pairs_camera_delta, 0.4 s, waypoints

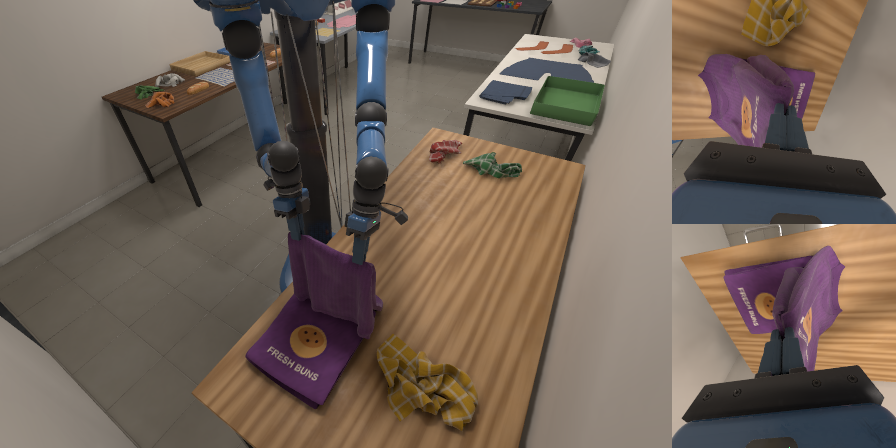R -106 28 951, 10 88 47, 52 -45 72, 6. L 59 87 877, -10 92 38, -49 28 -82, 4. Base. Camera 1798, -4 -73 -68

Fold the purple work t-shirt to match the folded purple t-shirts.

R: position x=-6 y=+10 z=+0 rotation rx=+4.4 ry=+3.8 rz=-5.7 grip=-1 | L: position x=-4 y=+10 z=+0 rotation rx=-1.7 ry=+0.4 rz=-0.4 grip=-4 | base forward=+0 left=+0 turn_left=+0.0
